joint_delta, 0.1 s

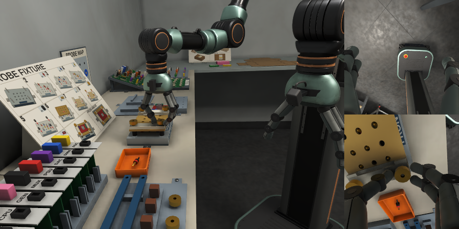R joints 26 -3 69 -3 -95 -122, 559 -210 80, 0 0 -100, -55 84 0, 26, tips 0 -22 145, 12 21 146, -12 21 146. L joints 13 -10 94 -10 -106 89, 484 183 114, 0 0 -100, 0 -100 0, 126, tips 0 75 145, 12 -74 147, -12 -74 147. Torso joints 880. Base. Camera 941 364 348, -56 -75 -35, -79 61 -5

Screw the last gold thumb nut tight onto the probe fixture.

R501500500500499447501t500500500i500499500m500499500 B500500500
